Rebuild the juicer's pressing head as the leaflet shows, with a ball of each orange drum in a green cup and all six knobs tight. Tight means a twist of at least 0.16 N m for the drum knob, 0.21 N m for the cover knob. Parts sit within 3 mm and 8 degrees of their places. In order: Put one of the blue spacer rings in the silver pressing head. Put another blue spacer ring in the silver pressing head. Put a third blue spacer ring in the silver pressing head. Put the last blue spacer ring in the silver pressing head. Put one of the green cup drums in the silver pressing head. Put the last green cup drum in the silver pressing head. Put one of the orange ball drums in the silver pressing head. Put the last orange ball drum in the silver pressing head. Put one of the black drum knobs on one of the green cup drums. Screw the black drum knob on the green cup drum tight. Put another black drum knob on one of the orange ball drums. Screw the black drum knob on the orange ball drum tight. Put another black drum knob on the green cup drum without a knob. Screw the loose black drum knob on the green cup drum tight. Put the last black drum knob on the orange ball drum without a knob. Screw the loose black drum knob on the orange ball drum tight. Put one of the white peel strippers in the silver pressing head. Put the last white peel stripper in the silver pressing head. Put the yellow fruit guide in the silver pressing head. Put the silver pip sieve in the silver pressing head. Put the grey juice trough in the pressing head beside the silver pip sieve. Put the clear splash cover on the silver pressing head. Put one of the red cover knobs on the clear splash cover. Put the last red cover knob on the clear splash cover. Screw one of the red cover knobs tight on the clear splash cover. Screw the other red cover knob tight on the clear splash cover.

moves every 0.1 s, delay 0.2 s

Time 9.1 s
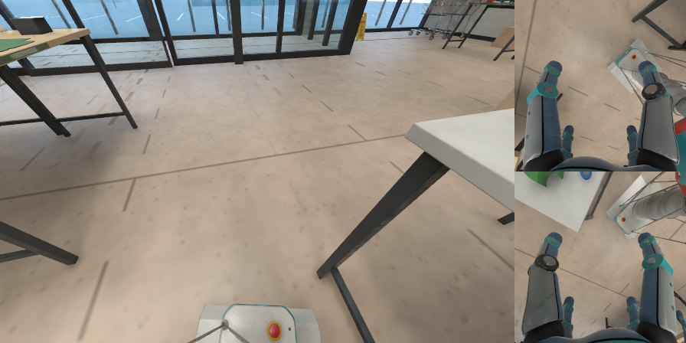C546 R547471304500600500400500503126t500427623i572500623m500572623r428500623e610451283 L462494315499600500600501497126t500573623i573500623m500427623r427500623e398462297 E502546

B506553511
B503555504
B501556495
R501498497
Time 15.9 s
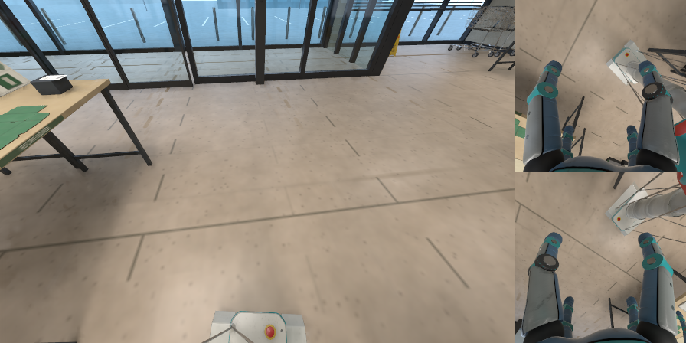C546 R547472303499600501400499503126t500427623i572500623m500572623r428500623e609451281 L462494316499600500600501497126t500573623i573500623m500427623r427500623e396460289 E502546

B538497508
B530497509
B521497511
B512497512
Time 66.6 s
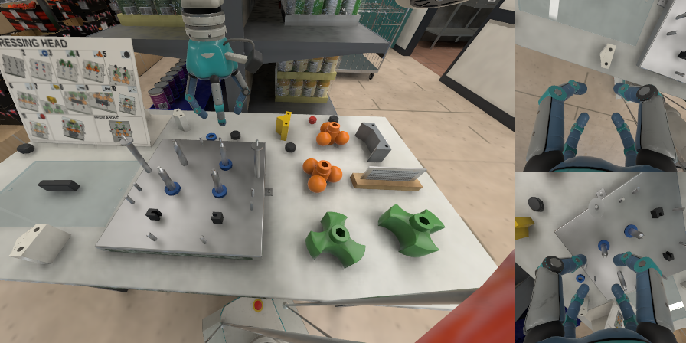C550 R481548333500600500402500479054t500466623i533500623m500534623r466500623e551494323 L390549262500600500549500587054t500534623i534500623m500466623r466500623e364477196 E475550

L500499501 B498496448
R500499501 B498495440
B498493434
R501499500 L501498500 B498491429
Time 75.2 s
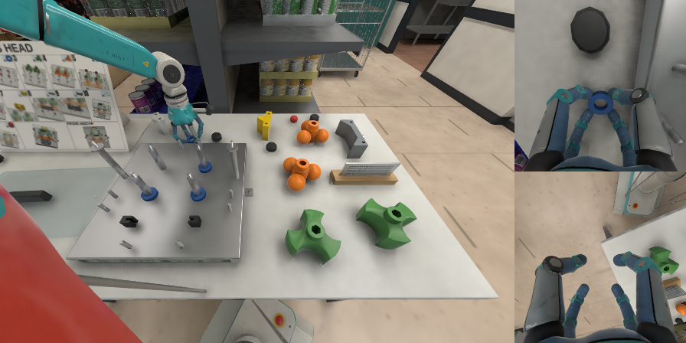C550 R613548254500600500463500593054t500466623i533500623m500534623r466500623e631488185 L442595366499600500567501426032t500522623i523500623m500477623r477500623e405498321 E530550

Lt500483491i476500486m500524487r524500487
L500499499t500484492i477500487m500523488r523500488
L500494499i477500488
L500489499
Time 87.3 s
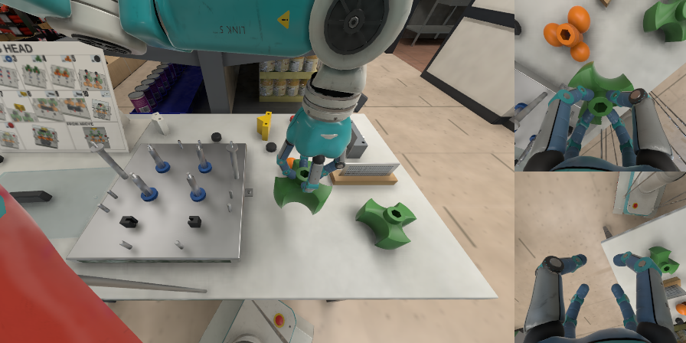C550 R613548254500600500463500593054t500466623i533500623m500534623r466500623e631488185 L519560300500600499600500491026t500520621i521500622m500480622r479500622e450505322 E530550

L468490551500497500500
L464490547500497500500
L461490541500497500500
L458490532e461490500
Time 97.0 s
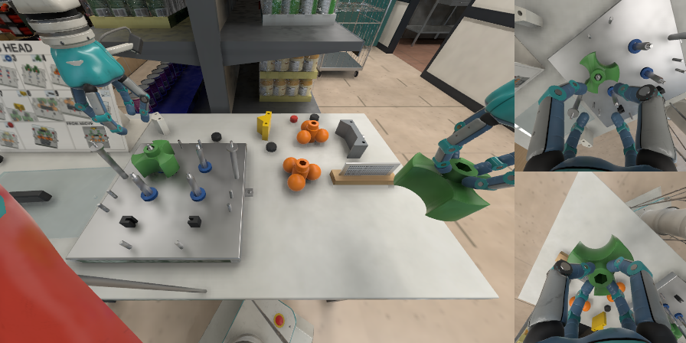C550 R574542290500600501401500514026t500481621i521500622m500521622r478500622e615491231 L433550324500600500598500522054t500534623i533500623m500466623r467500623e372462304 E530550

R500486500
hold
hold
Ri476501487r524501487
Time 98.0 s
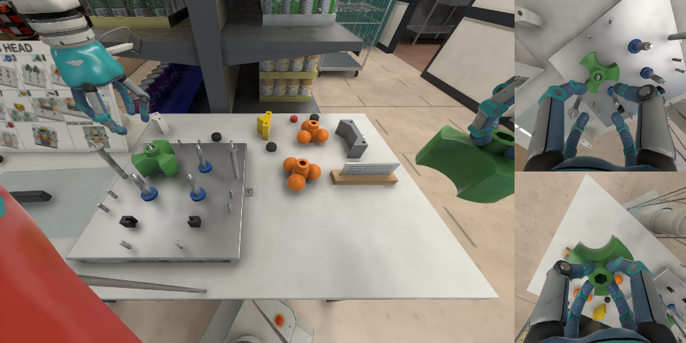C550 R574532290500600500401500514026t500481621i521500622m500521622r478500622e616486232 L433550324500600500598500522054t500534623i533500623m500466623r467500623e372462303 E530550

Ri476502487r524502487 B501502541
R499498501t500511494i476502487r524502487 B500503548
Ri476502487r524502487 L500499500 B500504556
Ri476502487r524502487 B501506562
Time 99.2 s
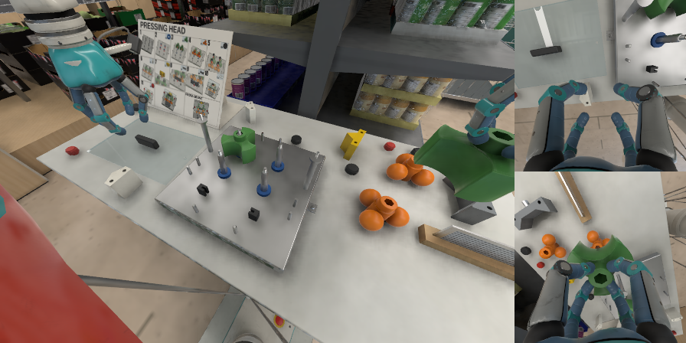C550 R574532291500600500401500514026t500481621i521500622m500520622r478500622e616486233 L432550324500600500598500522054t500534623i533500623m500466623r467500623e371462303 E530550

R500498500i476502487r524502487 B499527574
Ri476502487r524502487 L499498499 B500529573
Ri476502487r524502487 B501532569
Ri476502487r524502487 B502534566
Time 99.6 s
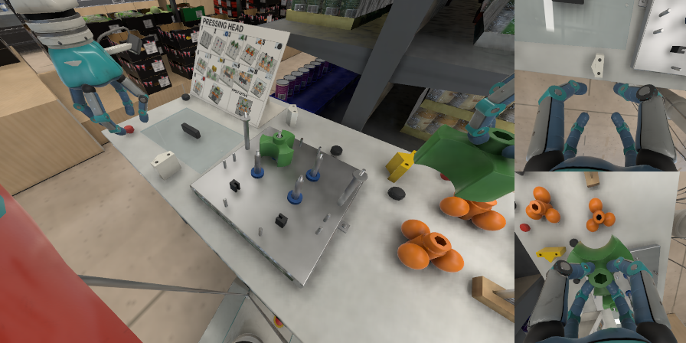C550 R573531291500600500401500513026t500481621i521500622m500520622r478500622e616486233 L432550324500600500598500522054t500534623i533500623m500466623r467500623e371462303 E530550

Ri476502487r524502487 L500499500 B503536561
Ri476502487r524502487 B505538553
Ri476502487r524502487 B506539539
Ri476502487r524502487 B507541523
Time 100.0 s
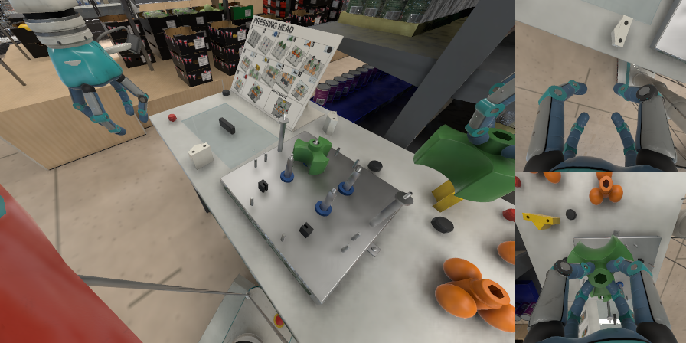C550 R573531291500600500401500513026t500481621i521500622m500520622r478500622e616486233 L432549324500600500598500522054t500534623i533500623m500466623r467500623e371461303 E530550

R501498499500501500500i477502487r524502487 L502498501 B506542511
Ri477502487r524502487 B504543502
R500497498i476503487r524503487
Ri477503487r524503487
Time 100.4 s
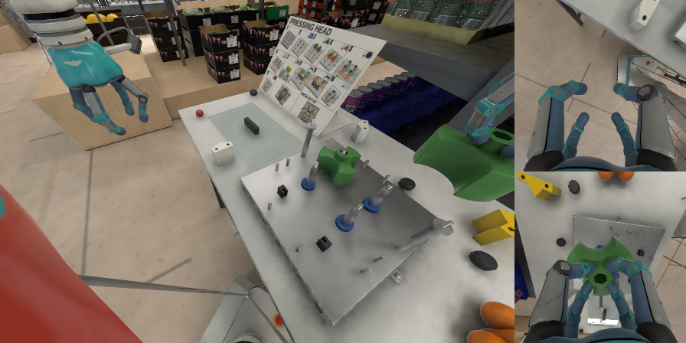C550 R573531291500600500401500514026t500481621i521500622m500520622r478500622e616486233 L432550324500600500598500522054t500534623i533500623m500466623r467500623e371462303 E530550

Rt500512495i477503487r524503487
Ri477503487r524503487
Ri477503488r524503487
Rt500512494i477503487r524503487
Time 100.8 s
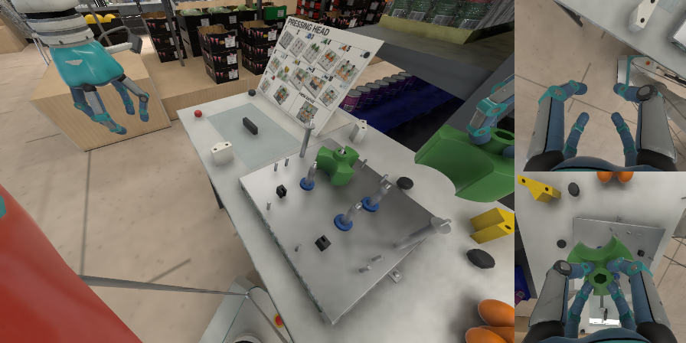C550 R574531291500600500401500514026t500481621i521500622m500520622r478500622e616486233 L432549324500600500598500522054t500534623i533500623m500466623r467500623e372462304 E530550

Ri477503487r524503487
Ri477503487r524503487
Ri477503487r524503487
Ri477503487r524503487
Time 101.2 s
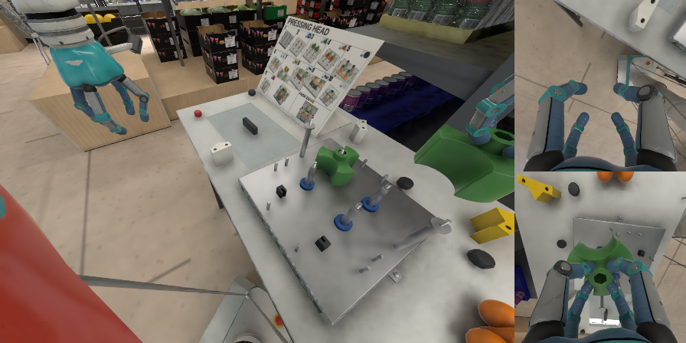C550 R574531291500600500401500514026t500481622i521500622m500520622r478500622e616486233 L432550324500600500598500522054t500534623i533500623m500466623r467500623e372462303 E530550

Ri477503487r524503487 B500500500 E499500
Ri477503487r524503487 E486499
Ri477503487r524503487 E459496
R501498498i477503487r524503487 L501499499 E425493
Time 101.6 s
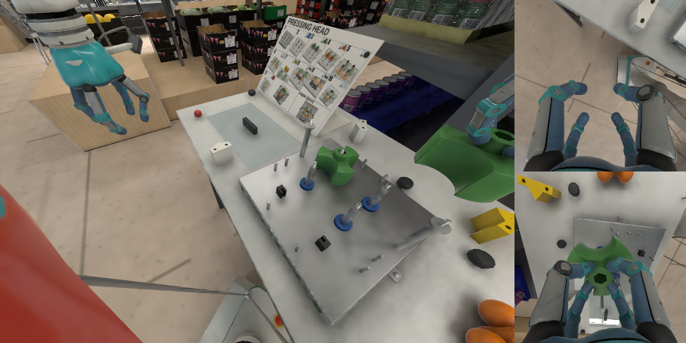C550 R574532291500600500401500514026t500481622i521500622m500520622r478500622e616486232 L433550324500600500598500522054t500534623i533500623m500466623r467500623e371462303 E530550

R502499499i477503487r524503487 E397490
Ri477503487r524503487 L500499500 E383488
R499497498i477503487r524503487 E388488
R498497498i477503487r524503487 E411491
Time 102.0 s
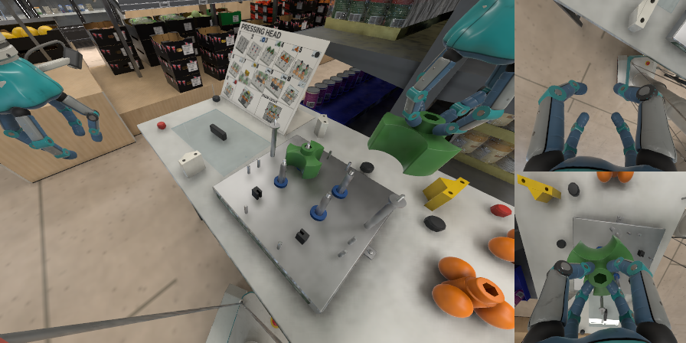C549 R556532307500600500401500489026t500481622i521500622m500520622r478500622e612486261 L411550304500600500589500545054t500534623i533500623m500466623r467500623e357463268 E516549

Ri477503487r524503487 L499499498 E445495
Ri477503487r524503487
Ri477503488r524503487
Ri477503488r524503487
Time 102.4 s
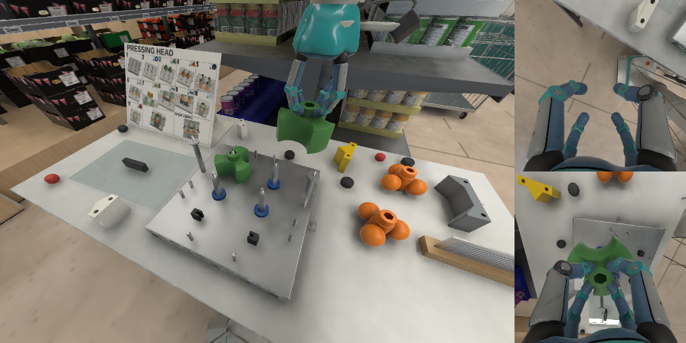C546 R520533322500600500413500450026t500481622i521500622m500520622r478500622e590487303 L389551261500600500563500577054t500534623i533500623m500466623r467500623e354463208 E492546

Ri477503487r524503487
Ri477503487r524503487
Ri477503488r524503487
Ri477503488r524503487
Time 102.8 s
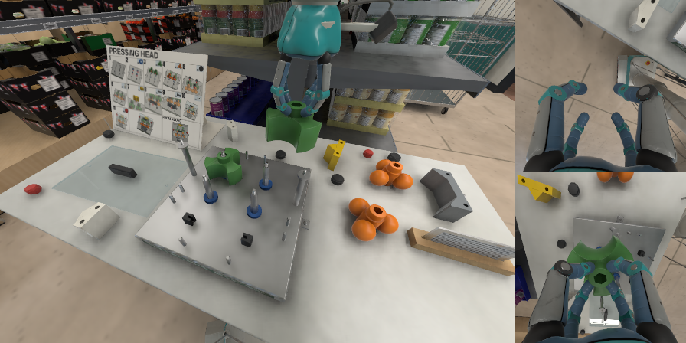C546 R517533323500600500415500447026t500481622i521500622m500520622r478500622e587487306 L388551257500600500561500579054t500534623i533500623m500466623r467500623e355463203 E490546

R500497499500499500500i477503488r524503487
R500498499i477503488m499477487r524503487
R499504500500498500500i477503488m499477487r524503487
R498511500500497500500i477503488m499477487r524503487
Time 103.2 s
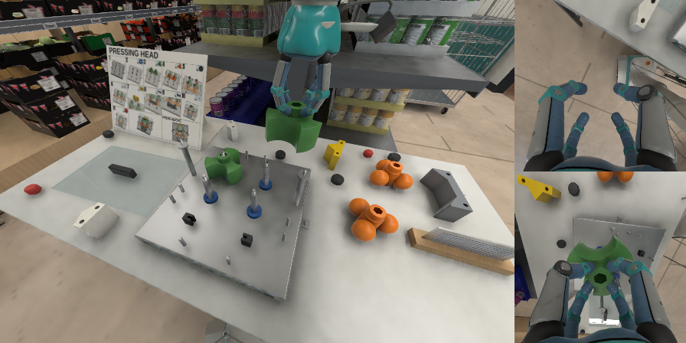C546 R517533323500600500415500447026t500481622i521500622m500520622r478500622e587487306 L388551257500600500561500579054t500534623i533500623m500466623r467500623e355463202 E490546

R494513500500496500500i477503488m499477487r524503487
R489514502500495500500i477503488m499477487r524503487
R482516503500494500500i477503488m499477487r524503487
R478518503501493500500i477503488m499477487r524503487
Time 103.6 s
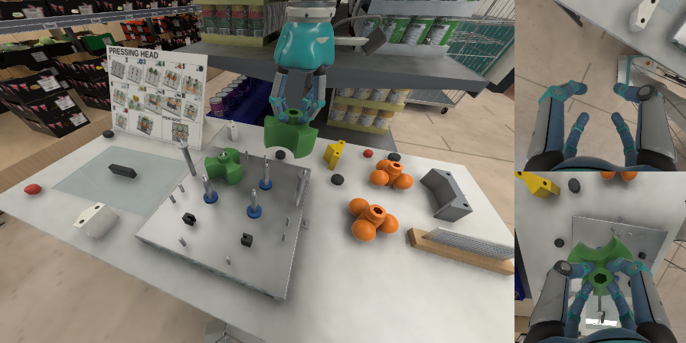C546 R516537323500600500418500443026t500481622i521500622m500520622r478500622e586489306 L388551257500600500561500579054t500534623i533500623m500466623r467500623e354463202 E490546

R480517502501493500500i477503488m499477487r524503487
R486514501501495500500i477503488m499477487r524503487
R492511500500497500500i477503488m499477487r524503487 L501498499
R498509500i477503488m499477487r524503487
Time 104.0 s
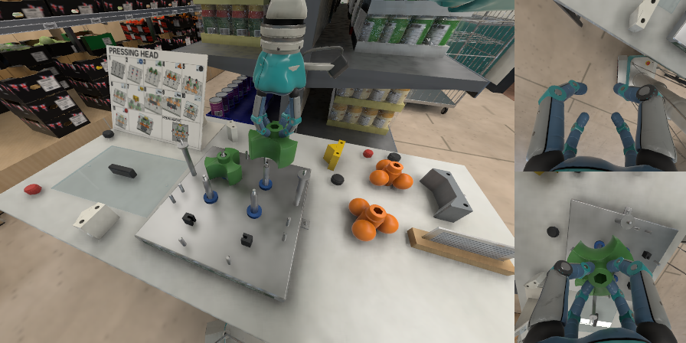C546 R508546325500600500424500435026t500481622i521500622m500520622r478500622e577493306 L388551257500600500561500579054t500534623i533500623m500466623r467500623e355463202 E490546

R500504499i477503488m499477487r524503487
Ri477503488m499477487r524503487
R500497499i477503488m499477487r524503487
Ri477503488m499477487r524503487
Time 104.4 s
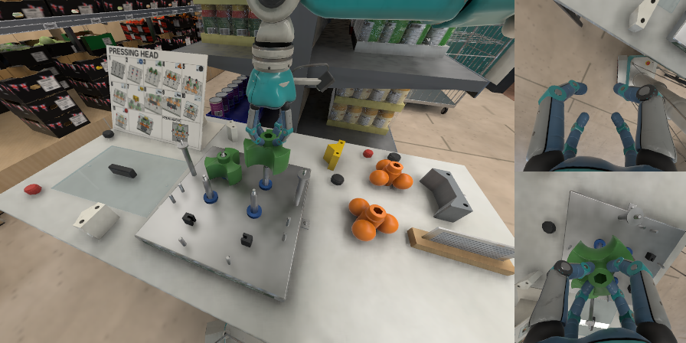C546 R506551325500600500425500433026t500481622i521500622m500520622r478500622e575495305 L388551257500600500561500580054t500534623i533500623m500466623r467500623e355463202 E490546

R500498500500499501500i477503488m499478488r523503488
R500499499501498501500t500511495i479503489m499479489r522503489
R501500499501496500500i479503490m499479489r522503489
R501501499501496500500t500510495i480503490m499480489r521503489
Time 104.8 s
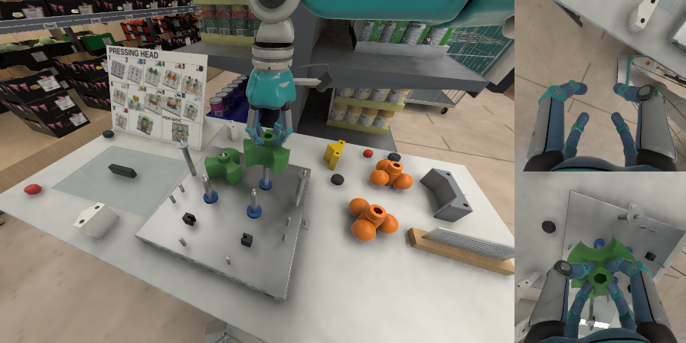C546 R506551325500600500426500433026t500481622i521500622m500520622r478500622e575495305 L388551257500600500561500579054t500534623i533500623m500466623r467500623e355463202 E490546

R501503499500496501500i480503490m499480490r521503490
R501506498i480503490m499481490r521503490
R500509499i480503490m499481490r520503490
R499515499i481503490m499481490r520503490
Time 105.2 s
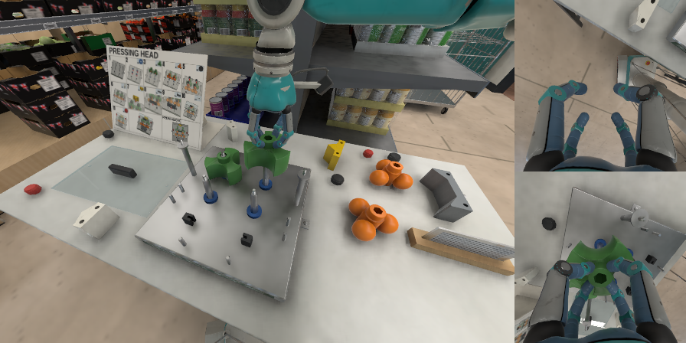C546 R506552325499600501430500429026t500481622i521500622m500520622r478500622e576495305 L388551257500600500561500579054t500534623i533500623m500466623r467500623e355463202 E490546

R500522499t500509495i481503490m499481490r520503490
R500524499i481503490m499481490r520503490
R500523499i481503490m499481490r520503490
R500519499i481503491m499481490r520503490
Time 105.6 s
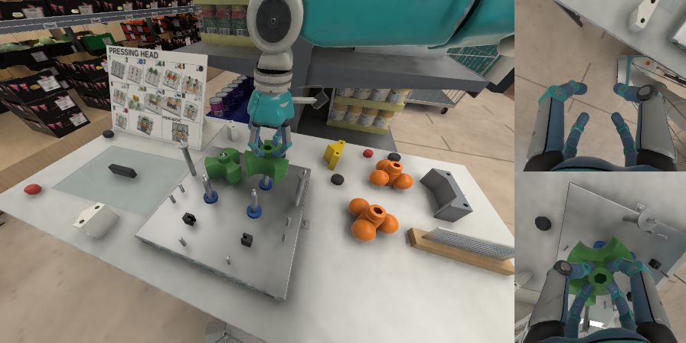C546 R506560325499600500430500429026t500480621i521500622m500520622r478500622e575499303 L388551257500600500561500579054t500534623i533500623m500466623r467500623e355463202 E490546

R500515499i481503491m499481490r520503490
R500512499i481503491m499481490r520503490
R500509499i481503491m499481490r520503490
R500504499i481503491m499481490r520503490
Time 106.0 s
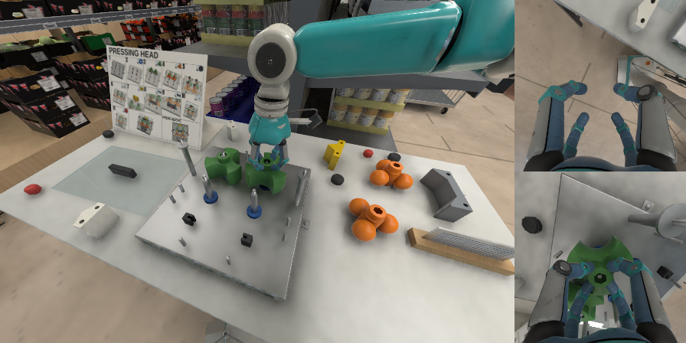C546 R506569325499600501430500429026t500480621i521500622m500520622r478500622e574503301 L388551257500600500561500579054t500534623i533500623m500466623r467500623e355463202 E490546

Ri481503491m499481490r520503490
Ri481503491m499482491r520503490
Ri481503491m499482491r520503490
Rt500507497i486502494m499487494r514502494
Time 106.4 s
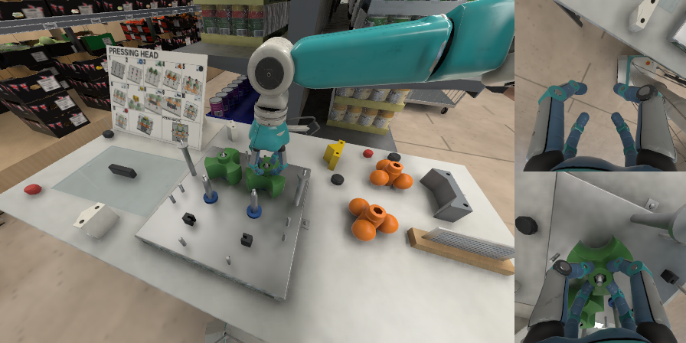C546 R506572325499600501430500428026t500480621i521500622m500520622r478500622e573505301 L388551257500600500561500579054t500534623i533500623m500466623r467500623e354463202 E490546

Rt500502500i496501499m500496499r504501499
Rt500499500i501500500m500501500r499500500
Rt500498500i502500500m500502500r498500500
Rt500497500i503500500m500503500r497500500
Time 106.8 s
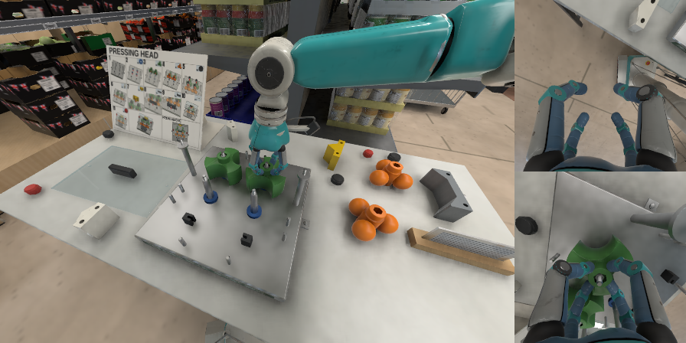C546 R506572325499600501430500428027t500480622i522500622m500521622r477500623e573505301 L388551257500600500561500579054t500534623i533500623m500466623r467500623e354463202 E490546

Rt500496500i505500500m500505500r496500500
Rt500494501i505500500m500506500r496500500
Rm500505500
Ri503500500r498500500
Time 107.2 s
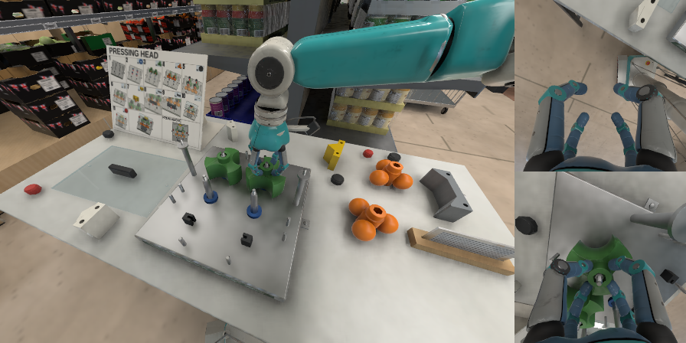C546 R506572325499600500430500428034t500476622i525500623m500524623r474500623e573505301 L388551257500600500561500579054t500534623i533500623m500466623r467500623e355463202 E490546

Rt500498500m500502500
Rt500499500
hold
R500496499
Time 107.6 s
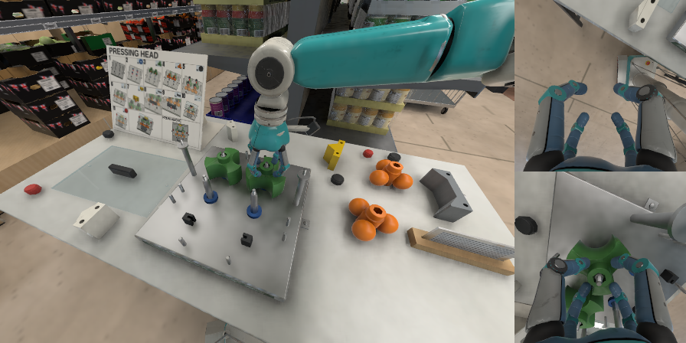C546 R506572325499600500430500428044t500472623i529500623m500529623r471500623e573505301 L388551257500600500561500579054t500534623i533500623m500466623r467500623e355463202 E490546

R500491499
R502485500501499500500
R508481501500496500500
R517480502500492500500
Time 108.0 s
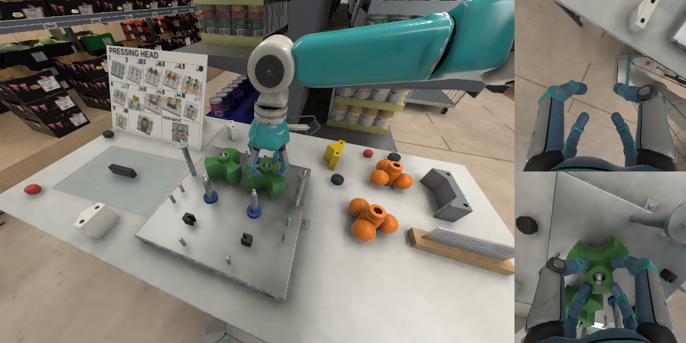C546 R506571325499600501430500429045t500471623i530500623m500529623r471500623e573504301 L388551257500600500561500579054t500534623i533500623m500466623r467500623e355463202 E490546

R529479503500489500500
R537479503500486500500
R538480499500486500500
R534483495499487500500
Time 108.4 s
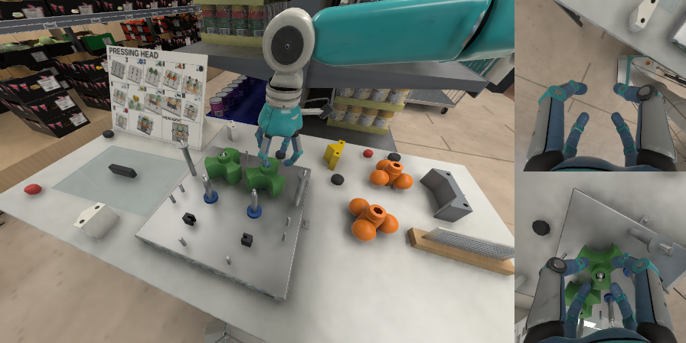C546 R513563326499600501438500422045t500471623i530500623m500529623r471500623e581500302 L388551257500600500561500579054t500534623i533500623m500466623r467500623e355463202 E490546

R529489491499489499500
R527495488500490499500t500497500i502500500m500502500r498500500
R530502483500489500500
R535507479500487500500t500496500i504500500m500504500r496500500
